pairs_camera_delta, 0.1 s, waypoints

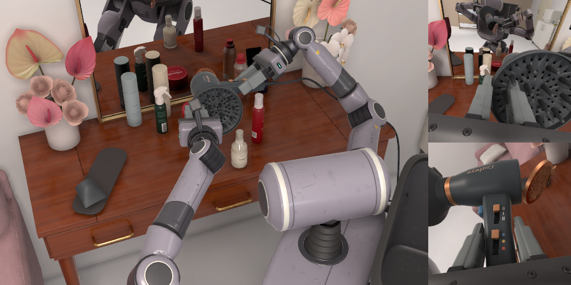R 73 -153 1591, -78 62 1, -28 -36 89, 43. L -47 -74 1421, -15 -50 85, 99 -6 14, 24. Camera 1242, -1 -74 -68

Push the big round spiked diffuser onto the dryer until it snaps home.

R: position x=+0 y=+1 z=-5 rotation rx=-0.5 ry=-2.3 rz=-0.8 grip=-10 | L: position x=+3 y=+2 z=-4 rotation rx=+0.2 ry=+0.7 rz=+0.1 grip=-24
